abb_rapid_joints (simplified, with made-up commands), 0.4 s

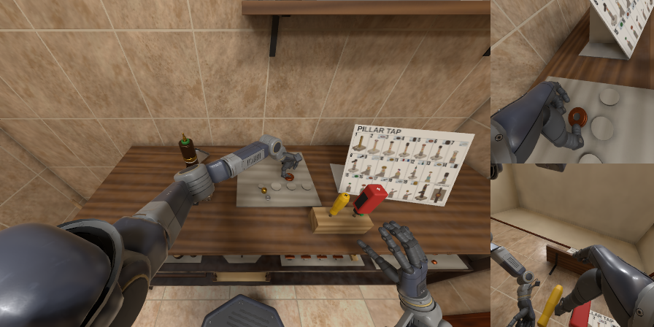R joints 84 -6 -34 87 127 -103 -97, 377 -237 175, 70 71 7, -12 2 99, 96, tips 15 -12 123, 21 106 124, 4 106 125, -13 107 122, -28 104 102. L joints 6 67 -66 41 67 -50 4, 676 -15 41, -10 -19 -98, -89 46 0, 31, tips 16 -15 108, 16 -79 108, 6 -44 74, -10 -40 66, -21 -39 59. Torso joints 547. Base. Head 18 44. Camera 112 25 612, 68 22 -70, 31 -95 0
T_ROB_R: MoveAbsJ [84.3,-5.9,-33.6,87.1,127.2,-102.9,-96.7], v10, fine, tool0;
T_ROB_R: g_MoveTo 96.0;
T_ROB_R: Set_thumb [15.0,-12.1,123.1];
T_ROB_R: Set_index [21.1,105.7,124.2];
T_ROB_R: Set_middle [4.0,106.4,125.3];
T_ROB_R: Set_ring [-12.5,106.7,121.6];
T_ROB_R: Set_little [-28.1,104.4,102.2];
T_ROB_L: MoveAbsJ [6.1,67.4,-66.2,41.0,67.5,-49.6,3.7], v10, fine, tool0;
T_ROB_L: g_MoveTo 31.4;
T_ROB_L: Set_thumb [16.1,-15.0,107.9];
T_ROB_L: Set_index [15.7,-79.0,108.5];
T_ROB_L: Set_middle [6.1,-43.7,74.0];
T_ROB_L: Set_ring [-9.6,-40.4,66.0];
T_ROB_L: Set_little [-21.4,-38.8,59.3];
Set_torso [547.1];
Set_base [0.0,0.0,0.0];
Set_head [18.0,44.0];

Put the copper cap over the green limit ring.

T_ROB_R: Set_thumb [14.9,-12.0,123.1];
T_ROB_R: Set_index [21.1,105.6,124.3];
T_ROB_R: Set_ring [-12.6,106.7,121.6];
T_ROB_L: MoveAbsJ [4.8,65.3,-65.6,38.2,67.5,-47.0,1.3], v80, fine, tool0;
T_ROB_L: g_MoveTo 31.5;
T_ROB_L: Set_thumb [16.1,-14.9,108.0];
T_ROB_L: Set_index [15.6,-79.1,108.5];
T_ROB_L: Set_middle [6.1,-43.6,73.6];
T_ROB_L: Set_ring [-9.6,-40.5,66.2];
T_ROB_L: Set_little [-21.3,-39.1,59.3];
Set_base [0.1,0.2,0.0];
